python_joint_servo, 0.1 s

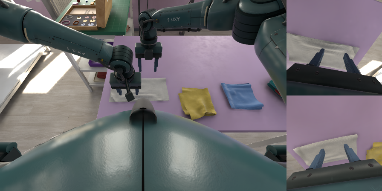R joints 97 4 -117 62 -64 76 49, 518 -22 897, -15 -1 -99, 3 -100 0, 62. L joints 102 22 -119 114 -99 64 -86, 394 65 877, 14 2 -99, -2 100 2, 62. Torso joints 394. Base. Head 0 57. Camera 99 0 1308, 54 0 -84, 0 -100 0
right.servo_j([1.689, 0.077, -2.044, 1.076, -1.112, 1.327, 0.852])
right.gripper.move(0.062)
left.servo_j([1.774, 0.380, -2.083, 1.983, -1.722, 1.119, -1.499])
left.gripper.move(0.062)
torso.move(0.394)
base.move(0.000, 0.000, 0.000)
head.move(-0.001, 0.999)

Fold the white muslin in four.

right.servo_j([1.652, 0.026, -2.045, 1.021, -1.116, 1.314, 0.861])
left.servo_j([1.752, 0.330, -2.071, 1.951, -1.736, 1.114, -1.477])
